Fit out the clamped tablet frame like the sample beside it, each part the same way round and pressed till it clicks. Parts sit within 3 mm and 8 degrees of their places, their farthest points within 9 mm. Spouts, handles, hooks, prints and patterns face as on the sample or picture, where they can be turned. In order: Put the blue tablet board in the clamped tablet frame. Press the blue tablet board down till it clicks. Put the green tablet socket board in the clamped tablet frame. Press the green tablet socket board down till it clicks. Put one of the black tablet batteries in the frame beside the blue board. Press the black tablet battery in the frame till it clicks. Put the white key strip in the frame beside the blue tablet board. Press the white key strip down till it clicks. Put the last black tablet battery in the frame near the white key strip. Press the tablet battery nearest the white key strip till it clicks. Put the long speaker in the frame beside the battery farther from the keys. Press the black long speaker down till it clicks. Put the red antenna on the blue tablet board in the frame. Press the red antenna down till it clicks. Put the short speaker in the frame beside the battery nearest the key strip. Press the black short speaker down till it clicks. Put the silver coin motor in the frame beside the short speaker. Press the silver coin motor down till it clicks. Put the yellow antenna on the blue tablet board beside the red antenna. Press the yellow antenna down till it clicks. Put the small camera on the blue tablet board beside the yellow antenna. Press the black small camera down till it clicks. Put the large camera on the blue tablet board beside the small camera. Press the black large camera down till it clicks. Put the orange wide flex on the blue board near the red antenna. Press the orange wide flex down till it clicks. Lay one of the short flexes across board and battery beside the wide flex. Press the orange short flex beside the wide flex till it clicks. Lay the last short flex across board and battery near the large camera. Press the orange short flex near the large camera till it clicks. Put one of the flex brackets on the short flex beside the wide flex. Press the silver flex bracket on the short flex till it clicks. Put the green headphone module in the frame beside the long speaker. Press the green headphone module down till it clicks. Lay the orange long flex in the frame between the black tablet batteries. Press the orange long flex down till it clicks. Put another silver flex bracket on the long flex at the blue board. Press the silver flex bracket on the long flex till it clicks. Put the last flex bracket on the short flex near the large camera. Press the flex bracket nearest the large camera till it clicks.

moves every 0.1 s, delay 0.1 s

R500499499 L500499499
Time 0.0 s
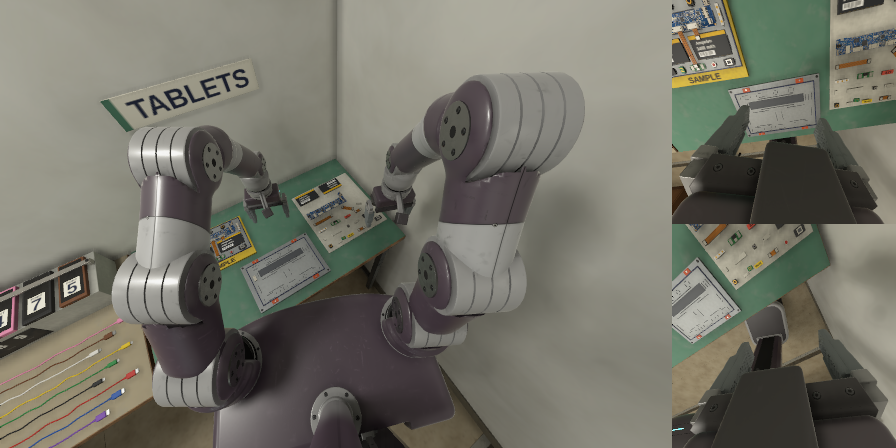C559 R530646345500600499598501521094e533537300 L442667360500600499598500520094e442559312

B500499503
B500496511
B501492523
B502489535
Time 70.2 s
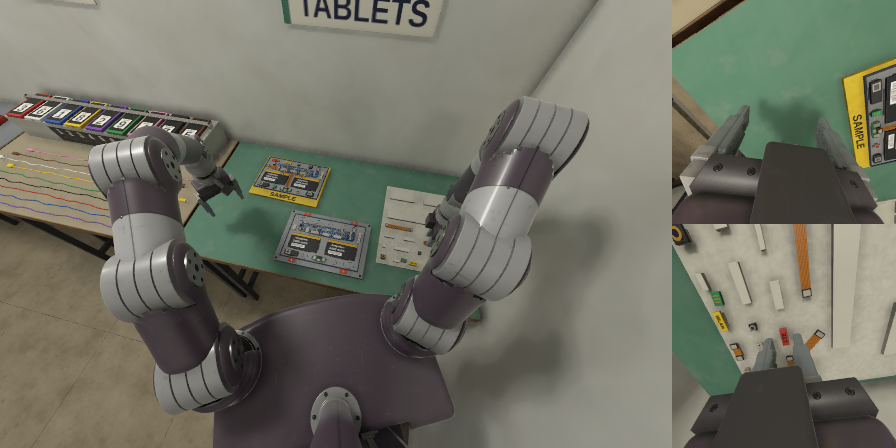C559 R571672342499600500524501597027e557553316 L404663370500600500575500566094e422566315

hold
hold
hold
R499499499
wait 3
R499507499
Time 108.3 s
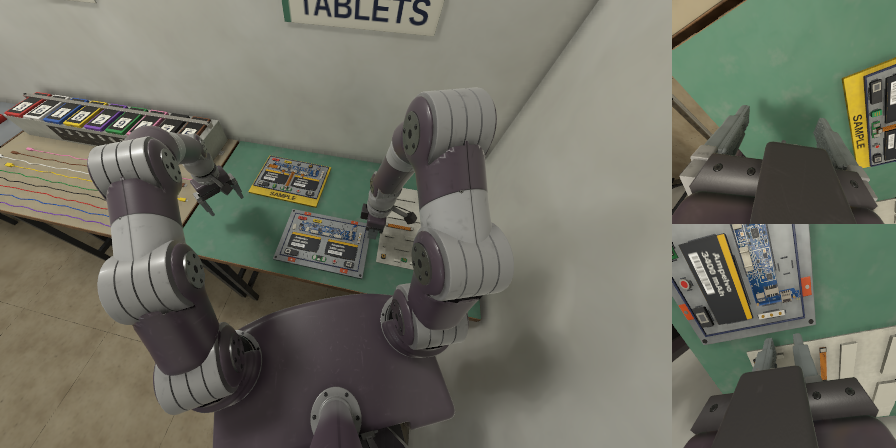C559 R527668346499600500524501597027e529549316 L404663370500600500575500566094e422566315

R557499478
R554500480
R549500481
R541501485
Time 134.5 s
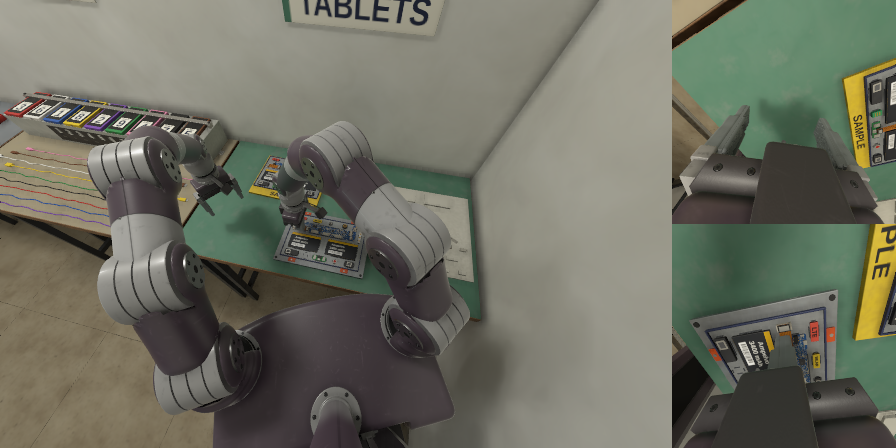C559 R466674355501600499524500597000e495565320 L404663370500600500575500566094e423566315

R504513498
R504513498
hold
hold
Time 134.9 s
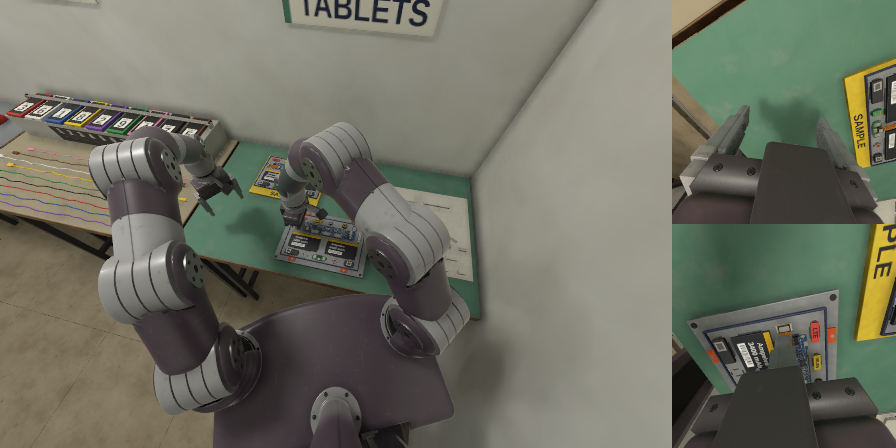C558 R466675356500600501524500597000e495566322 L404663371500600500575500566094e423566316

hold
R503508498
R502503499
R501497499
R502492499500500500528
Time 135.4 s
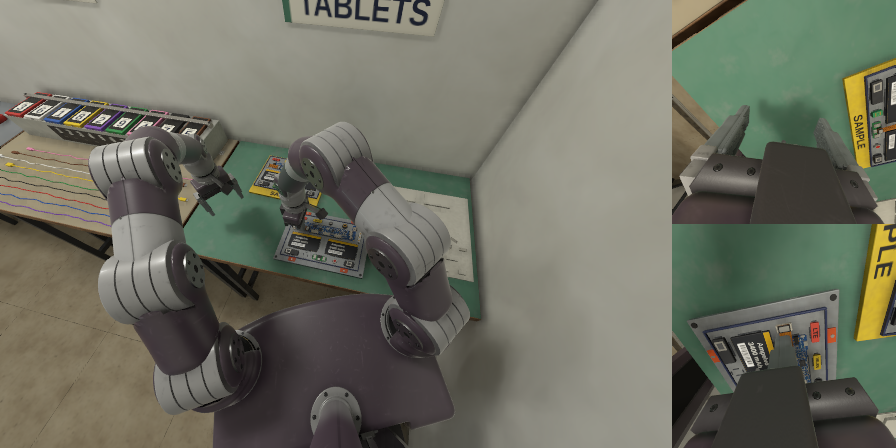C559 R466674356500600500524500597000e495565321 L404663370500600500575500566094e423566315

R504487498
R508486496
R515489494
R523491493
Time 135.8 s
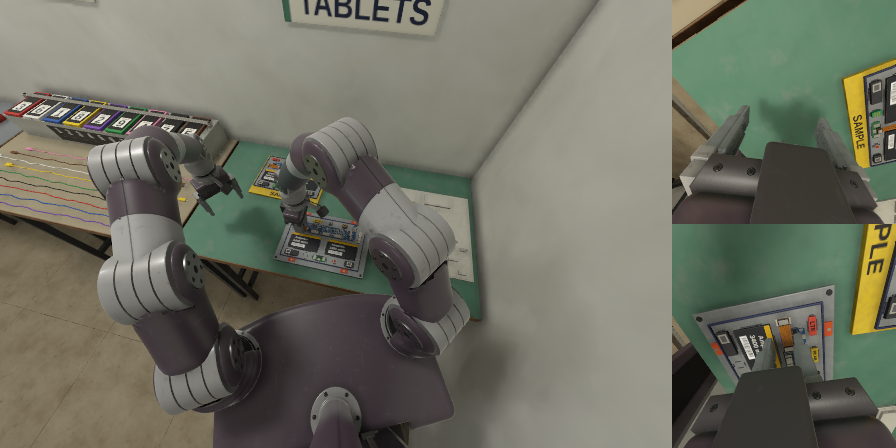C559 R468670354500600500524500597028e497562319 L404663370500600500575500566094e423566314

R532494490
R539497487
R547498484
R553499482
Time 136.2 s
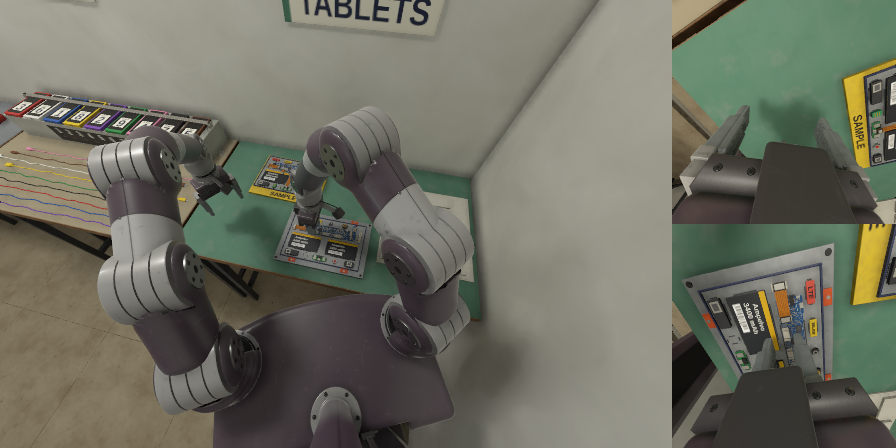C559 R480668351500600500524500597028e504556316 L404663370500600500575500566094e423566314

R557499481
R559499481e530486497 Le500502501
R560499480
R561500480
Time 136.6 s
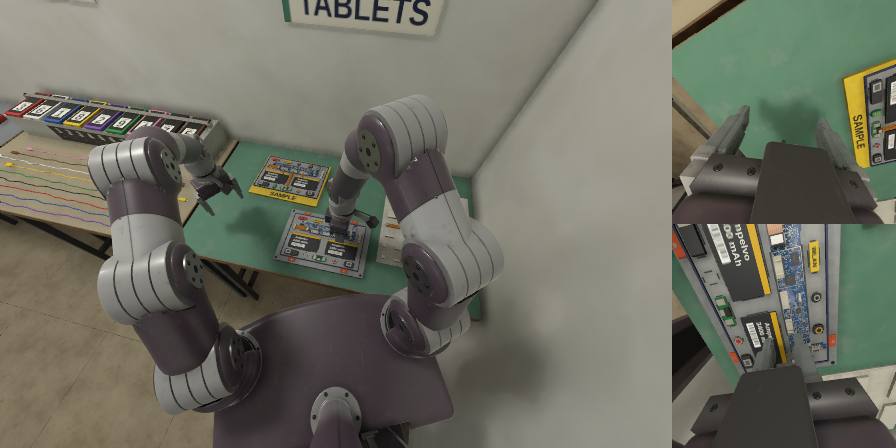C559 R503668343499600500524500597028e516550314 L404663370500600500575500566094e423566315

R560500480
R560499480
R561500483
R562500487
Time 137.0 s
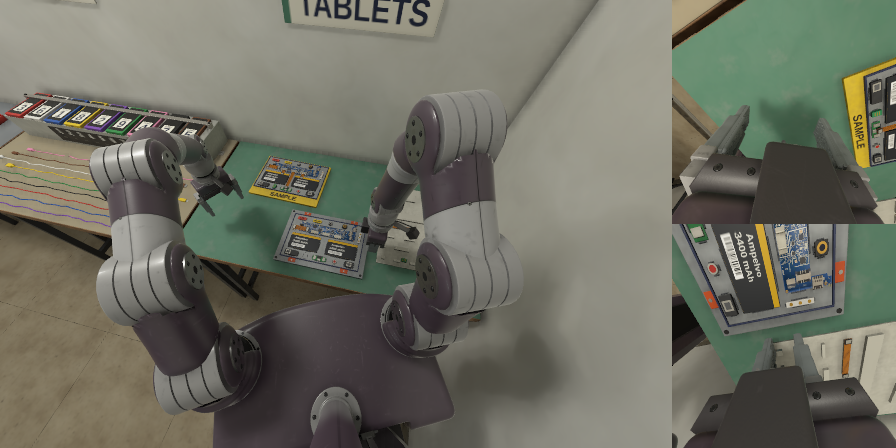C559 R527669335499600500524500597028e531547311 L404663370500600500575500566094e422567315

R561500487
R560500485
R554500483
R545500481
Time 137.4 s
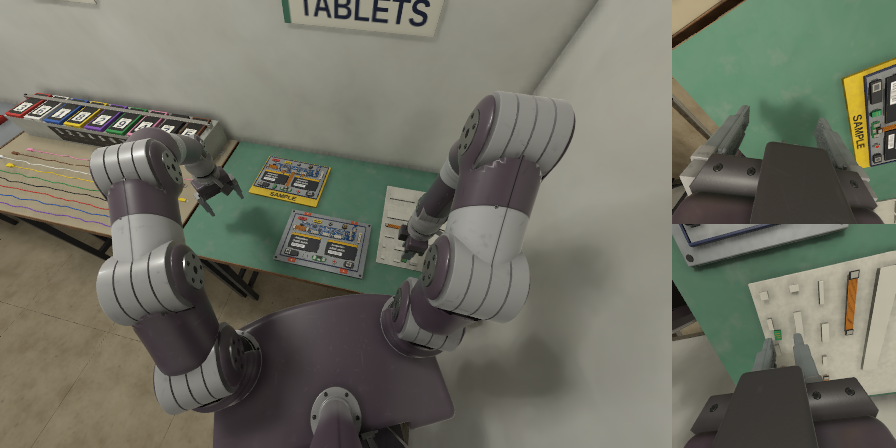C559 R552669329498600500524500597028e546546308 L404663370500600500575500566094e422567315

R534501482
R526503485
R518505489
R511506493499500499500
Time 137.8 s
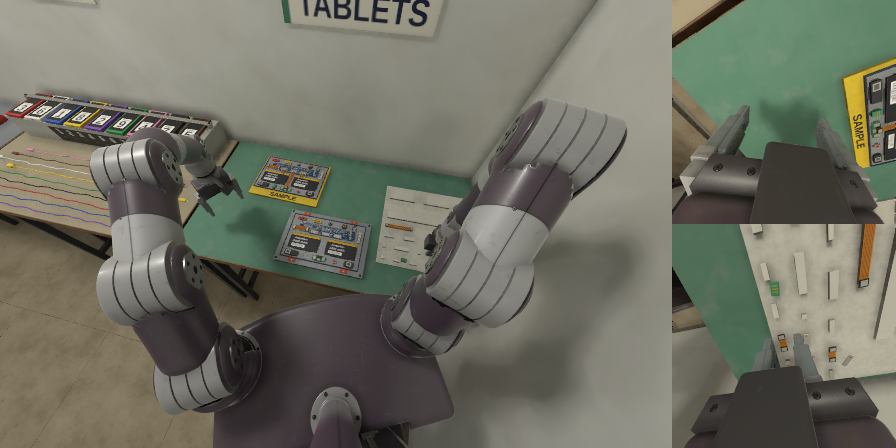C559 R567669323499600500524500597028e555547304 L404663370500600500575500566094e422567315

R505506496
R501505498
hold
R500500500
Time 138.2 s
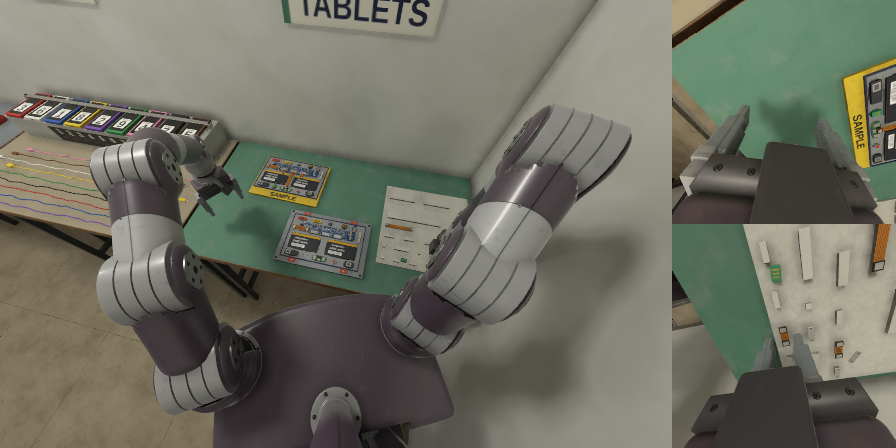C559 R570672321499600499524501597028e558549305 L404663370500600500575500566094e422567315

hold
hold
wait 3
R499499499
hold
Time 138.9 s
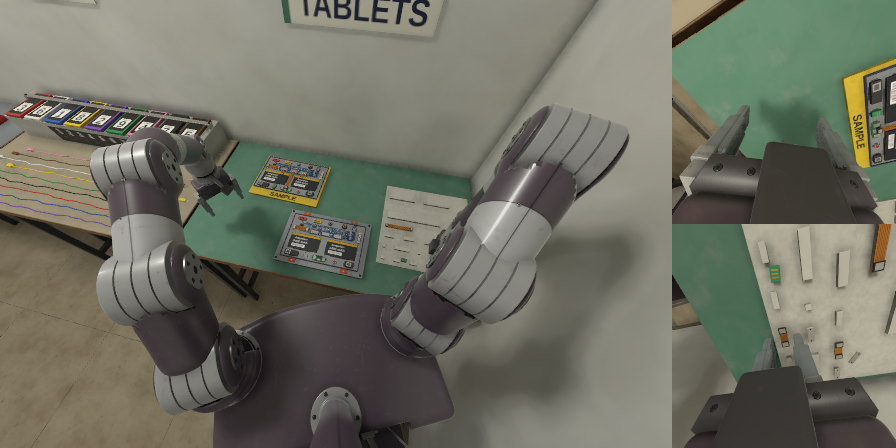C559 R570672321500600499524501597028e558549306 L404663370500600500575500566094e422567315

hold
hold
R500507499
R500513499
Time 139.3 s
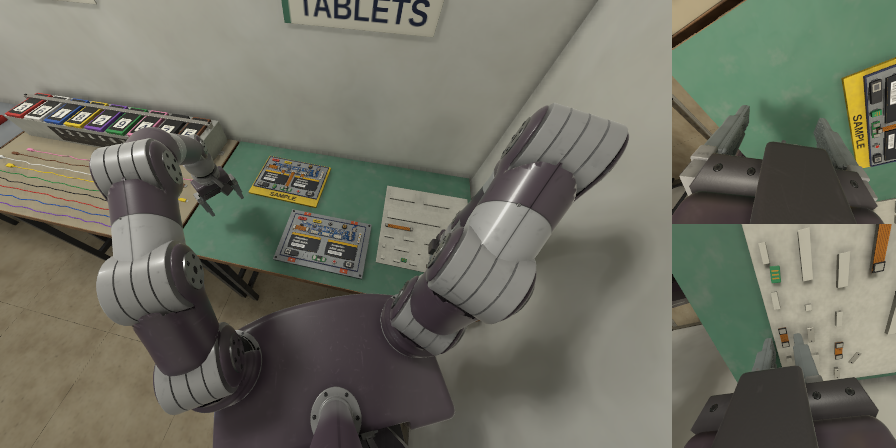C559 R569673321500600499524501597028e558549306 L404663370500600500575500566094e422567315

R499512498
R500507499500500500480
hold
hold
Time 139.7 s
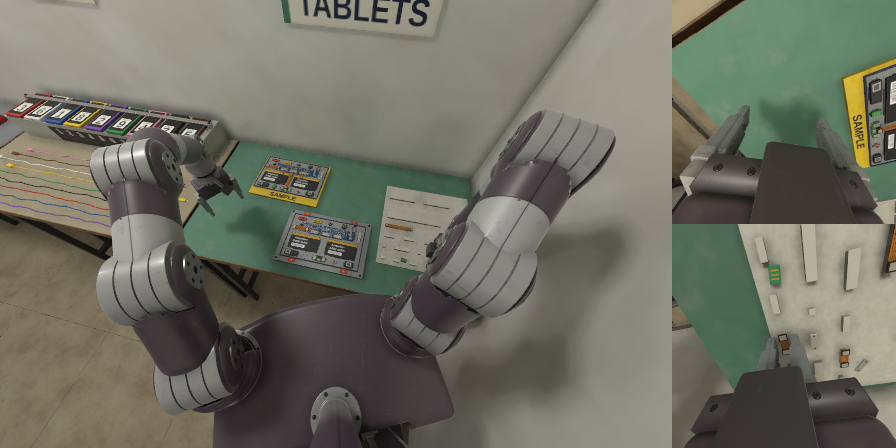C559 R569677321499600499524501597011e560552309 L404663370500600500575500566094e422567315

hold
R500499499
R500495499501500500495
R499490499
R496486501500502500500
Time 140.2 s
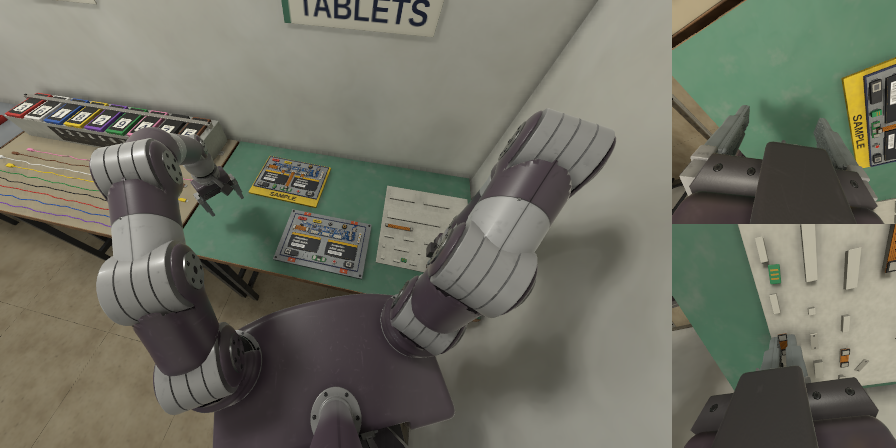C559 R569677321499600500524500597012e560552308 L404663370500600500575500566094e422567315

R491484505500505500500
R483485510500509500500
R474488514500514501500
R462493517500519501500
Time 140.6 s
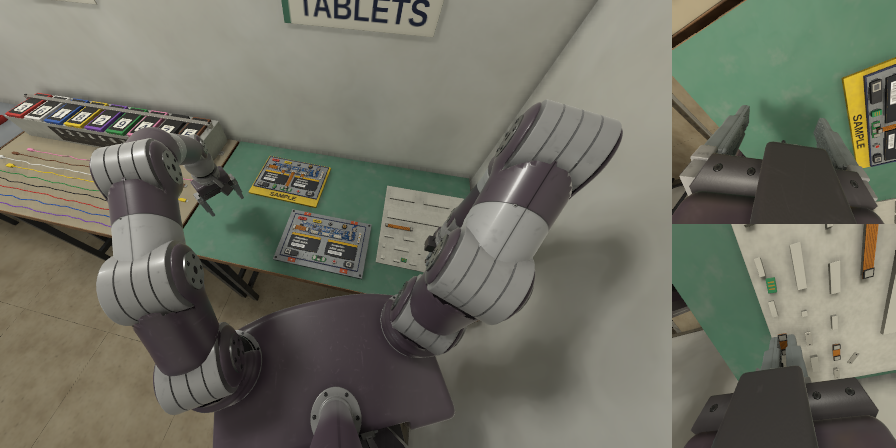C559 R566671323500600500531500595012e555547306 L404663370500600500575500566094e422567315

R450496518500523501500
R440498516501527501500
R434499512501529501500
R434499510500530502500
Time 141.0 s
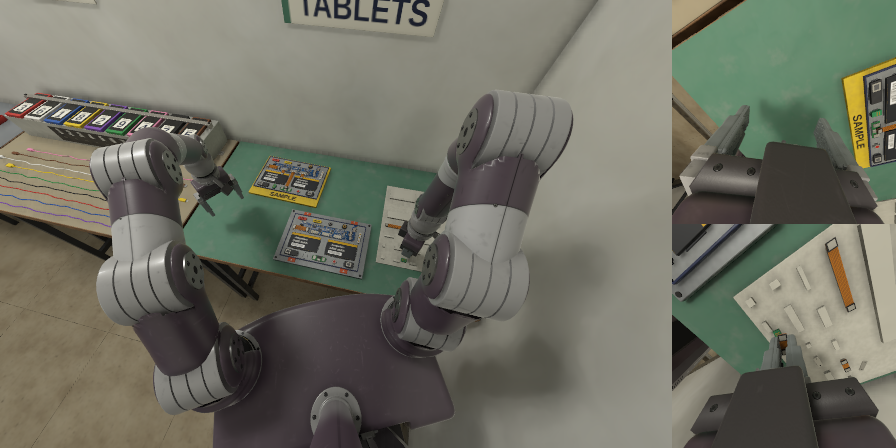C559 R546669331501600499560500580012e541546309 L404663370500600500575500566094e422567315

R434499512500531502500
R435500515500531502500
R435500517501531502500
R435500518501531502500
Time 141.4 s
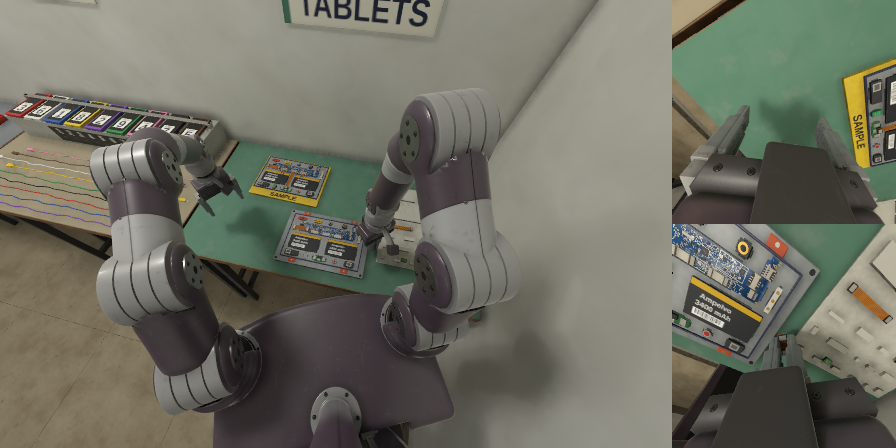C559 R520669336502600499589499546012e525547312 L404663370500600500575500566094e423567315

R437500517500530502500
R440501516500529502500
R446501515500526502500
R456503512500521502500
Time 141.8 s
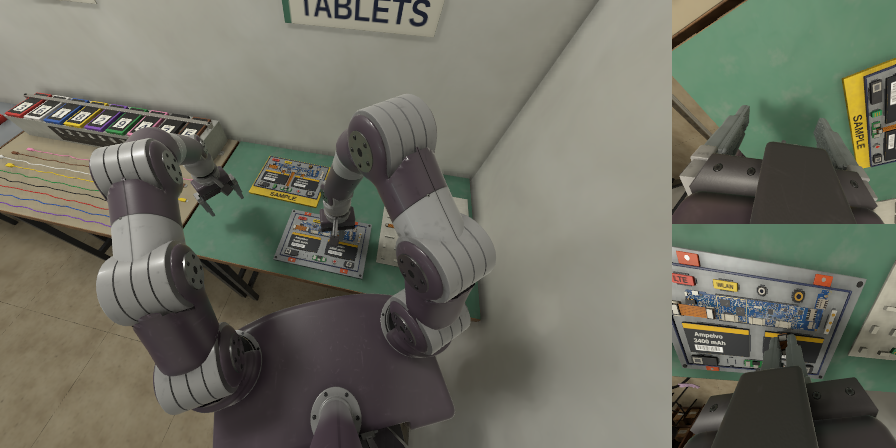C559 R494669344502600499600498504012e511552315 L404663370500600500575500566094e423567315

R465505510501517501500
R476507507501512501500
R486507504500507501500
R495507501500503501500
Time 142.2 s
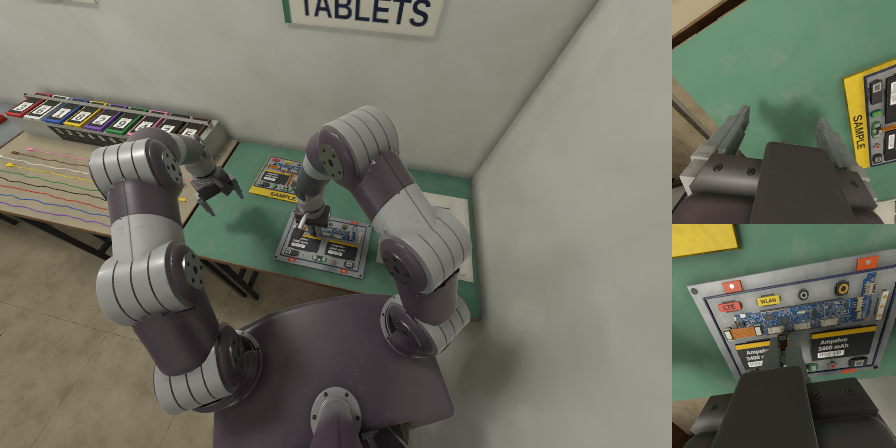C559 R478671349501600500598499479012e502557317 L404663370500600500575500566094e423567314

R499506500
hold
hold
hold
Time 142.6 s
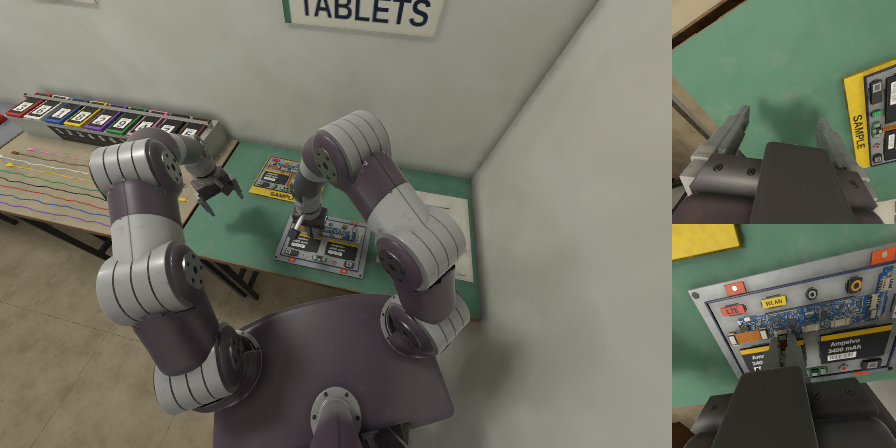C559 R477673349500600499597500476012e500559318 L404663370500600500575500566094e423567314

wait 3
R502499500
hold
R501499499
hold
hold
R500501499
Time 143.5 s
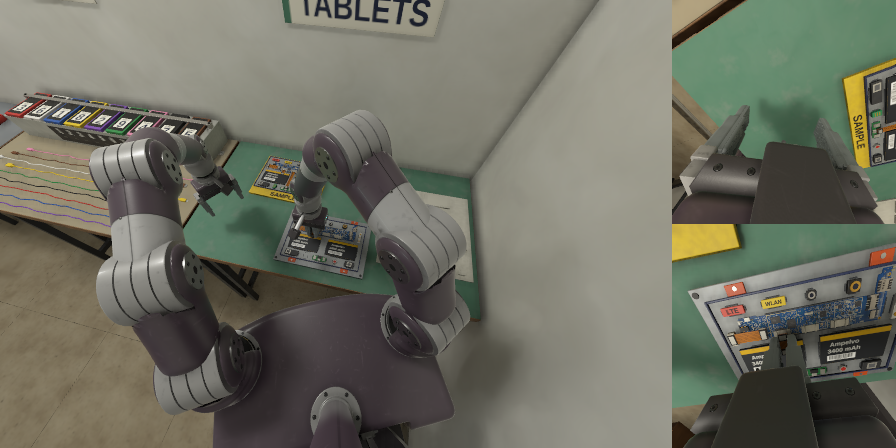C559 R477673349500600499597500476012e501559318 L404663370500600500575500566094e423567314

R500503499500501500500
R501503500
R501502500500500500510
R501501499500500500505
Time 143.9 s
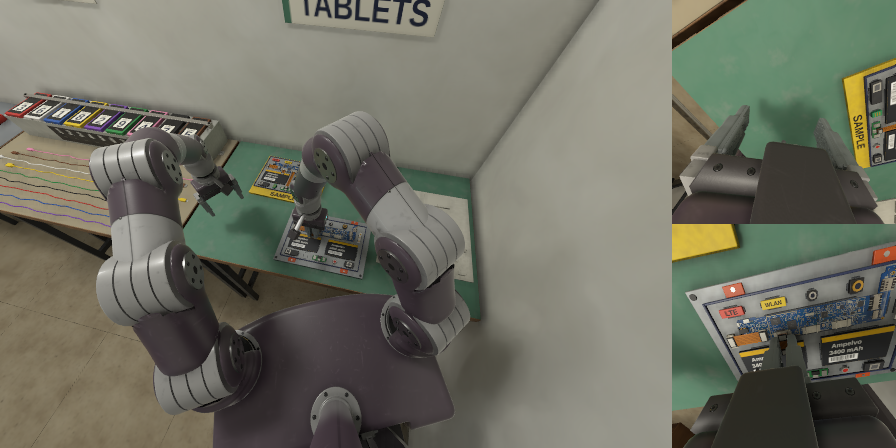C559 R477674349500600499597499475014e500560319 L404663370500600500575500566094e423567314

hold
R501498499
R501496499
R500495500
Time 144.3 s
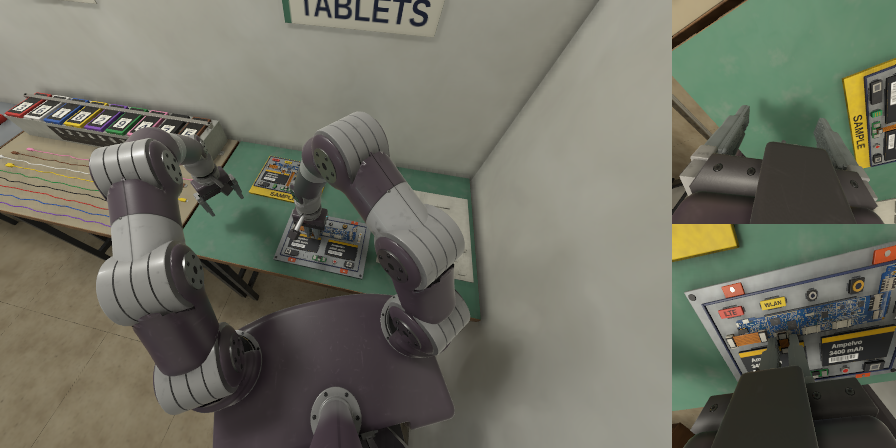C559 R477674349500600499597499475017e500560319 L404663370500600500575500566094e423567314

hold
hold
hold
R501499499500500501484
hold
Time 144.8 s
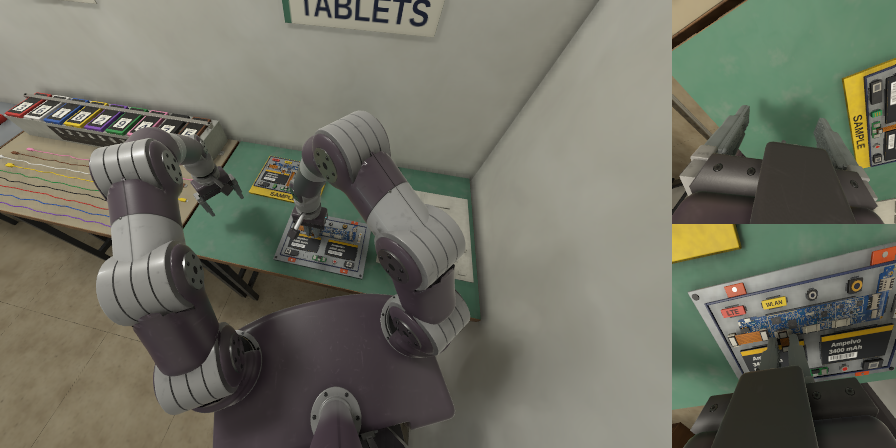C559 R477673349500600499597499475017e500560318 L404663370500600500575500566094e423567314

R501499499500500500500
hold
R501502499
R501505499
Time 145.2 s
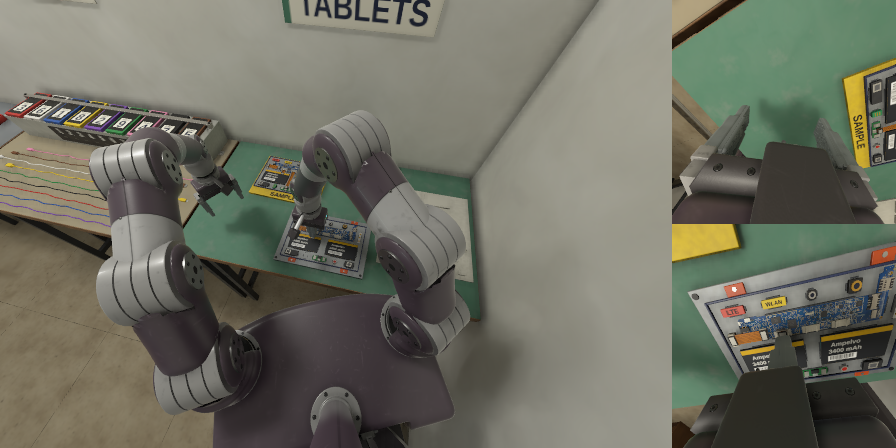C559 R477673349500600499597500475000e500559318 L404663370500600500575500566094e423567314

R502508498
R503511497
R503512497
hold
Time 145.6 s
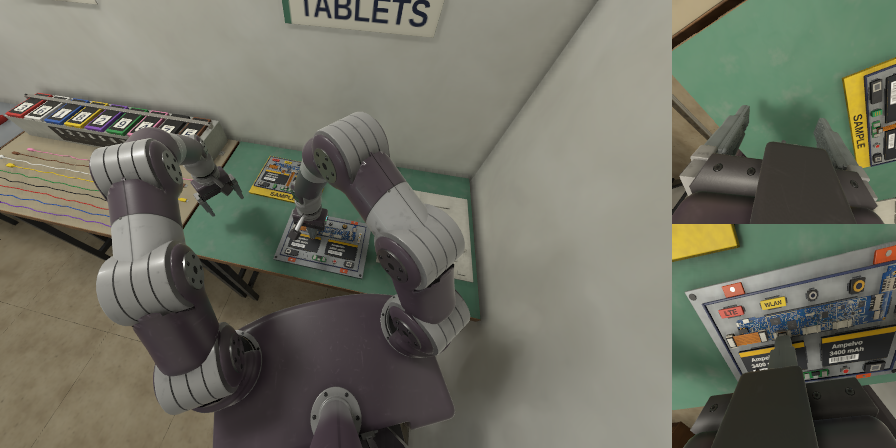C558 R477675350500600500597500475000e500560320 L404663370500600500575500566094e423567315

hold
hold
hold
R502508498
R502503499
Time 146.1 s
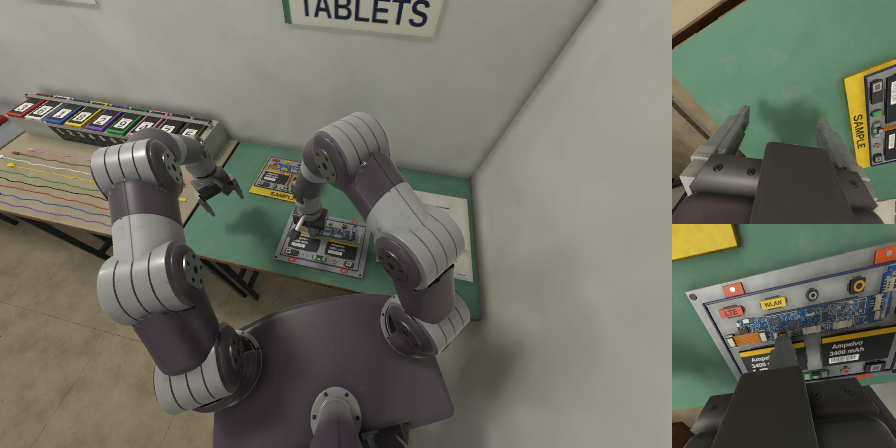C558 R477675350499600500597500475000e500560320 L404663370500600500575500566094e423567316

R501498499
R501492499500500500528
R504488499500501500500
R509487498500503500500
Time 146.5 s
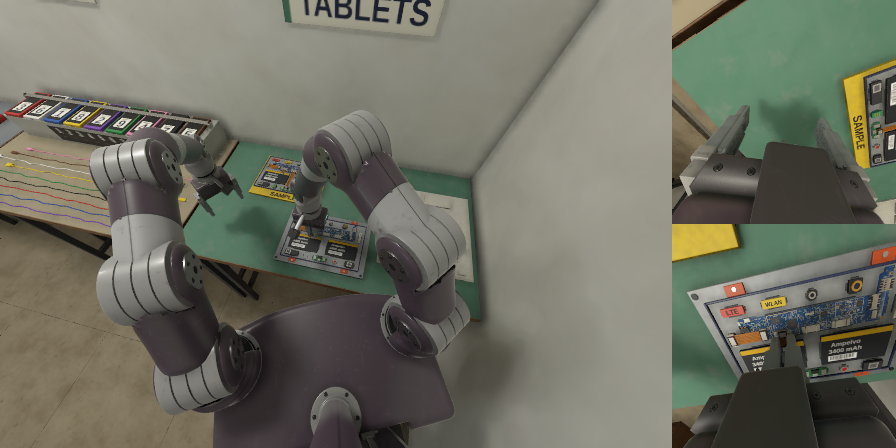C559 R477673349500600499597500475025e501559318 L404663370500600500575500566094e423567314

R516490498500507500500
R523492498500510500500
R532495497500513500500
R541497496500516500500
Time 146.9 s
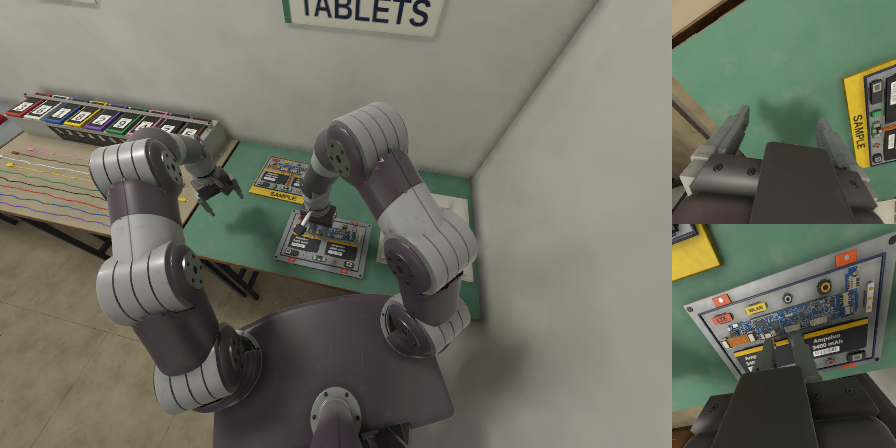C559 R485669349500600499593500464028e505555317 L404663370500600500575500566094e423567314

R550498494500520500500
R556499494500523499500
R560500494500524499500
R561500494500525499500
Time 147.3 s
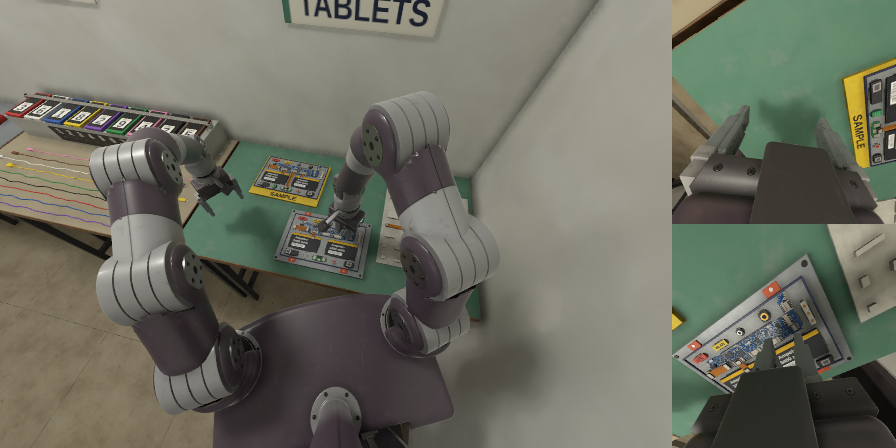C559 R505669347499600499579500438028e516551316 L404663370500600500575500566094e423567315

R562499494500525499500
R562499493500525499500
R562500493500525499500
R562500493500526499500
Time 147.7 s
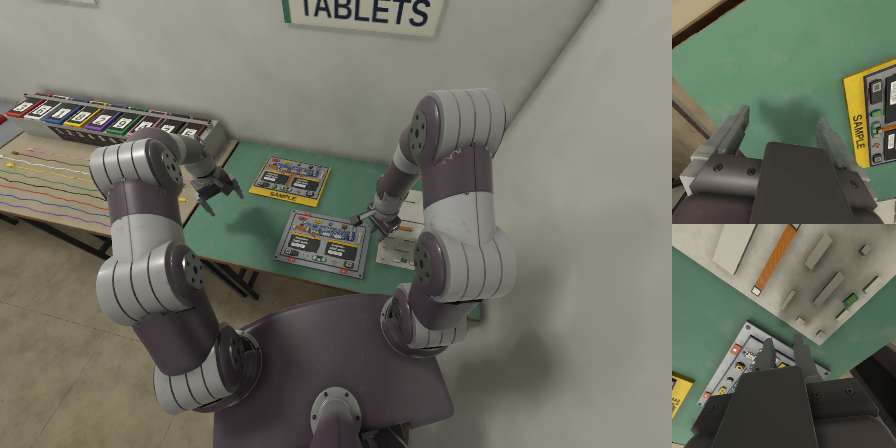C559 R531669344498600500551501414028e531549316 L404663370500600500575500566094e422567315

R563500494500526498500
R563500494499525498500
R561500493499525498500
R559499493500524499500
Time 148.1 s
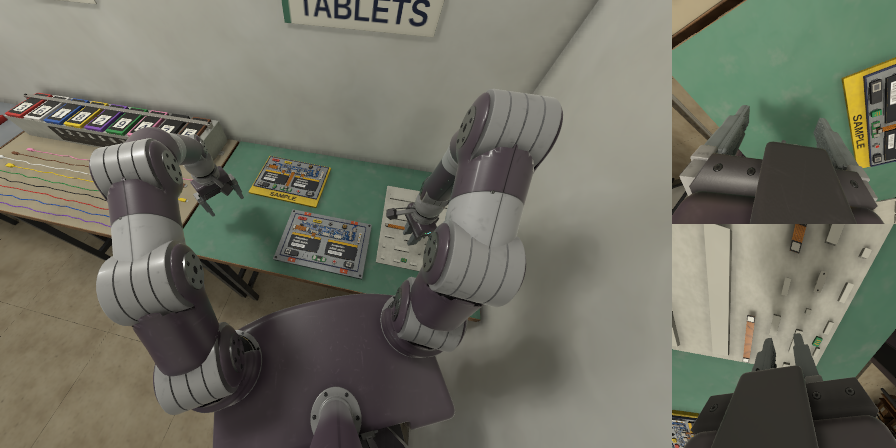C559 R557669342498600499517500401028e546549314 L404663370500600500575500566094e422567315

R553499494500522499500
R546500495500518498500
R537502496500515498500
R528503497500512499500
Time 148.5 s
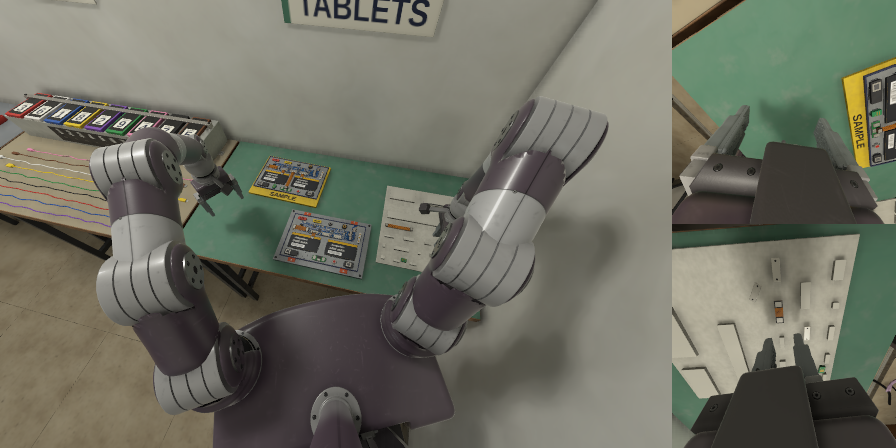C559 R577669340498600500487500401028e559551312 L404663370500600500575500566094e422567315

R520504498500508499500
R512505498500504499500
R505505499500502499500
R501505499
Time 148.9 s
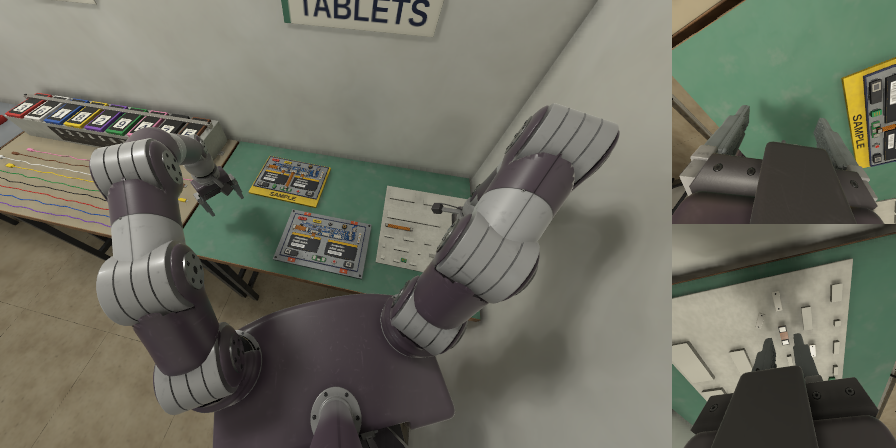C559 R584671339499600500476500403028e564553313 L404663370500600500575500566094e422567315

hold
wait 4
R499499499
hold
hold
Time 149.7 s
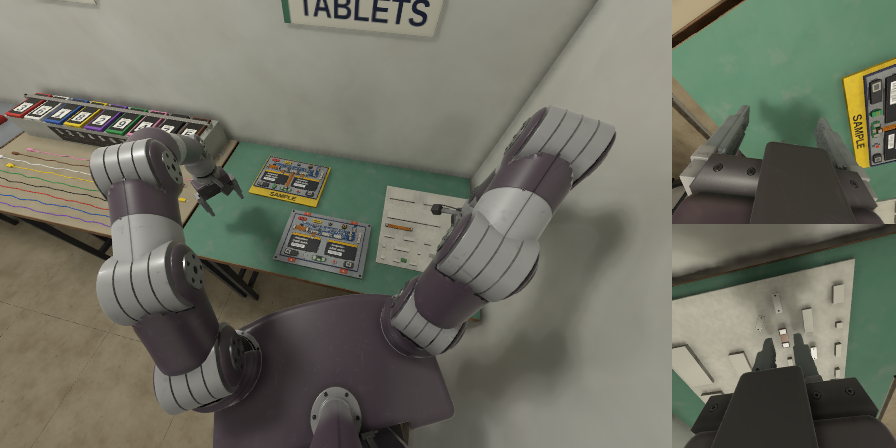C559 R585672339499600500476500403028e565554313 L404663370500600500575500566094e422567315

hold
R499507498
R499513498
R499512499
R499506500500500500480
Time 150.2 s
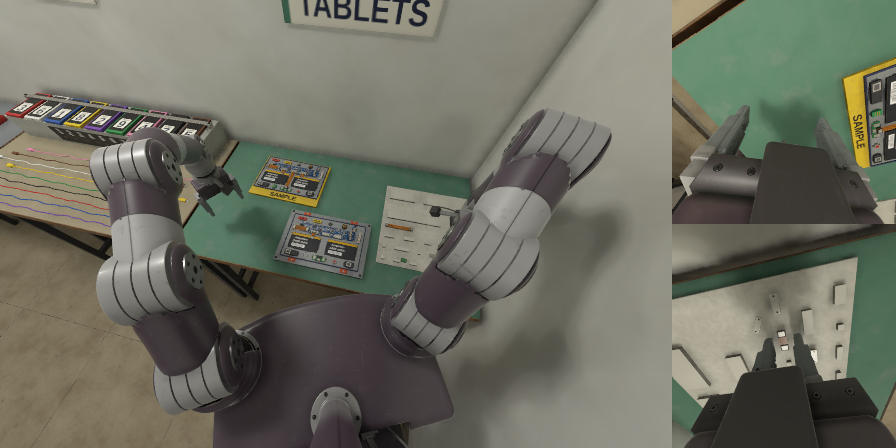C559 R584675339499600500476500403028e566556315 L404663370500600500575500566094e422567315

R500502500
R500500499
hold
R500499499500500500495
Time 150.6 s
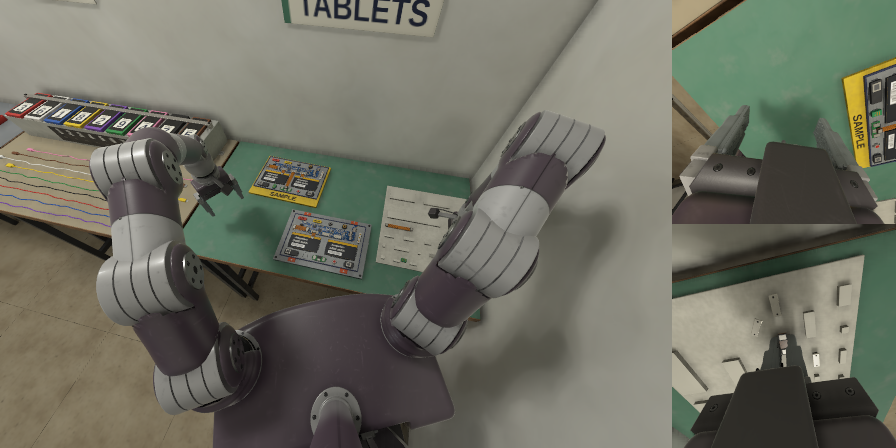C559 R584677339499600500476499403012e567557316 L404663370500600500575500566094e422567315

R500496499
R499491499
R495486499500498500500
R490483500500495500500
R482485500500491500500
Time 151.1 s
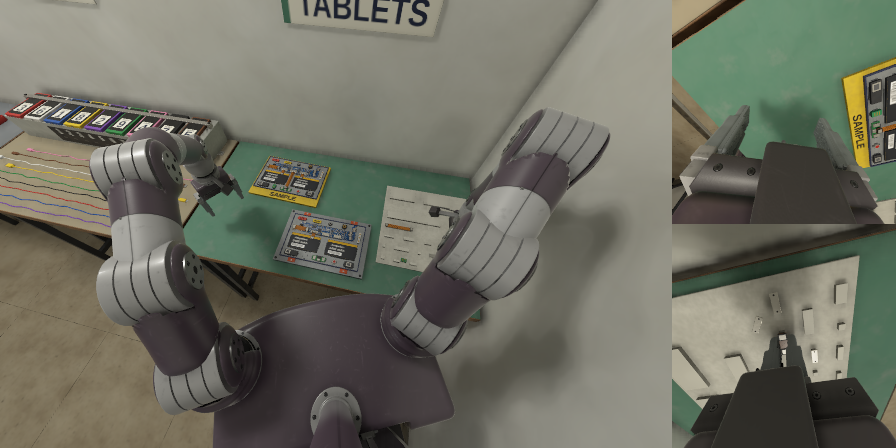C559 R584674339499600500477500403012e565555314 L404663370500600500575500566094e422567315

R473488501500486500500
R462492502500481500500
R453496503500477501500
R446498503500473501500
